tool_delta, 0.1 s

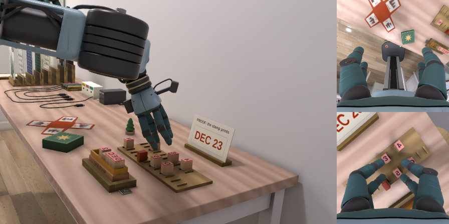R 0 267 802, 43 90 -2, -6 0 -100, 32, tips 19 -24 131, 19 24 131, -19 24 131, -19 -24 131. L -359 20 1001, 0 100 0, 85 0 -53, 112, tips 19 66 131, 19 -66 131, -19 -66 131, -19 66 131. Camera 348, 1 24 97, 100 -6 0

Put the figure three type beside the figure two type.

R516496517476501549499i500500500m500500500r500500499 L500500500500500500500
